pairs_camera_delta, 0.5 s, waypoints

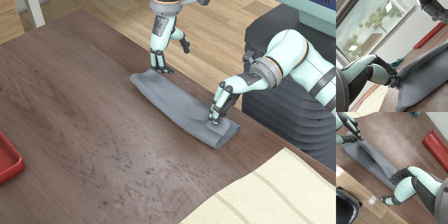R 20 -114 921, 43 46 78, -65 76 -9, 44, tips 13 11 104, 18 67 105, 3 68 105. L 91 10 820, -49 83 27, 61 10 79, 0, tips 12 -31 105, 18 -40 105, 4 -40 106. Base. Camera 629, -6 -72 -69

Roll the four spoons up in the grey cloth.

R: position x=-14 y=+32 z=-44 rotation rx=+5.2 ry=+5.6 rz=-5.2 grip=+1 thumb thumb_x=+0 thumb_y=+0 thumb_z=+0 index index_x=+0 index_y=+0 index_z=+0 middle middle_x=+0 middle_y=+0 middle_z=+0 | L: position x=-2 y=-2 z=-5 rotation rx=-1.1 ry=-0.8 rz=+0.9 thumb thumb_x=+2 thumb_y=-20 thumb_z=-8 index index_x=-2 index_y=+12 index_z=-6 middle middle_x=+0 middle_y=+6 middle_z=-3 | base forward=+0 left=+0 turn_left=+0.0
